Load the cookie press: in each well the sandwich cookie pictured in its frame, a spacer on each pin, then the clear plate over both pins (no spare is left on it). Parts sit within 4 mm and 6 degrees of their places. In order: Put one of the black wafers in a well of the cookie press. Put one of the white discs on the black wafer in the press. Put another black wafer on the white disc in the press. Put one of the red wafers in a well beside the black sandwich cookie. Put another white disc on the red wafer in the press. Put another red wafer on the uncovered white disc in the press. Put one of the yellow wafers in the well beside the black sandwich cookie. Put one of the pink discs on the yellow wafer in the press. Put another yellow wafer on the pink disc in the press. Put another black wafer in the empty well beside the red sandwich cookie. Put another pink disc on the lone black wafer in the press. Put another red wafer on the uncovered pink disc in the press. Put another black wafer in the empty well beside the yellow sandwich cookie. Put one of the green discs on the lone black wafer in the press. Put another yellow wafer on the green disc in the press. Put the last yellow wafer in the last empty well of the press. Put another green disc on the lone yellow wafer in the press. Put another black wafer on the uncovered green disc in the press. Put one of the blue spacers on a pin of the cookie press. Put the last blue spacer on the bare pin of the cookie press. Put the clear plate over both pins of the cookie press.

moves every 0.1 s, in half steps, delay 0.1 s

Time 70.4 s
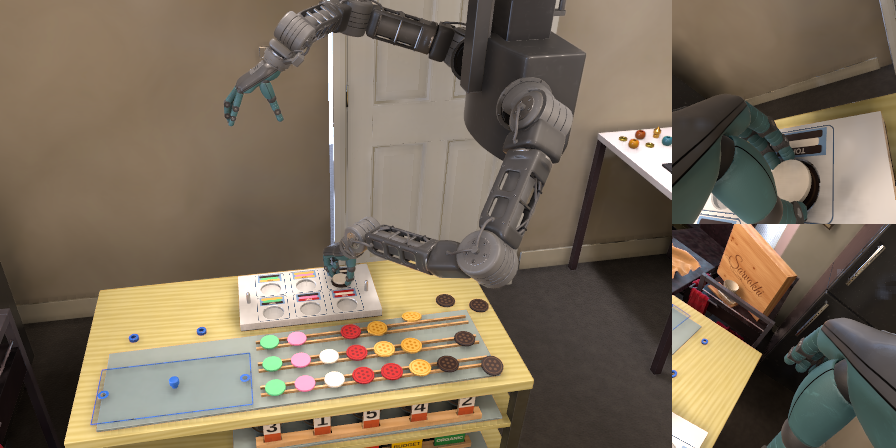C533 R451652605500600500401500484096t515488623i521606624m504606625r487607622e510613693 L503762596500600500563500422040t515481624i524426626m506426625r490459561e577691514

L501502499t500501500i500499500m500499500
Lt500503500i500496500m500497500
L500498500t500504500i500495500m500495500
L500484500
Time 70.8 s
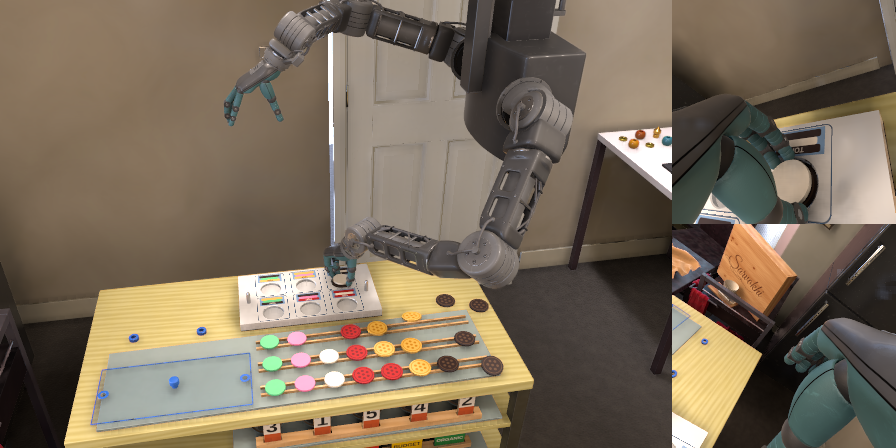C533 R451652605500600500401500484096t515488623i521606624m504606625r487607622e510613693 L503763596500600500563500422045t515484624i524424626m506424625r490459561e577691514

L503468497i500497500m500498500r500500502
L517454486500504500500r500501503
L538448472501508499500t500502500i500497500m500498500r500501504
L560460455501514499500
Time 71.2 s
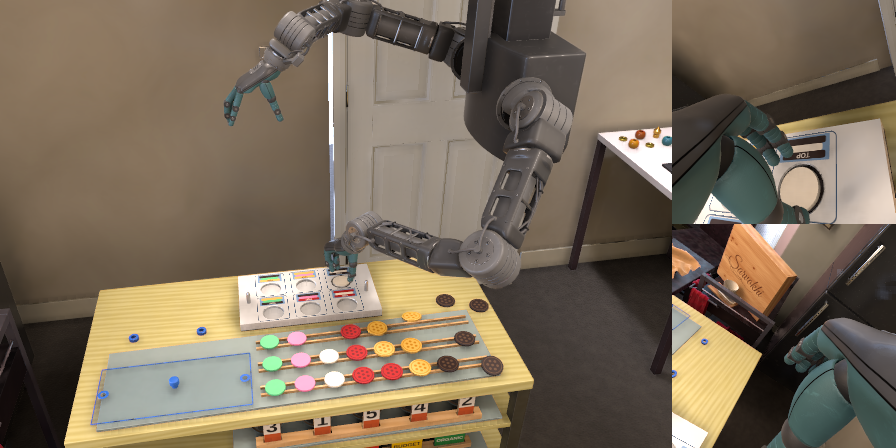C533 R451652605500600500401500484096t515488623i521606624m504606625r487607622e510613693 L505755594500600500561500421051t515486624i524420626m506421625r490460563e579686508

L575478442500518500500r500500502
L586492436499522499500
L588498435499524499500
L585500435500526500500
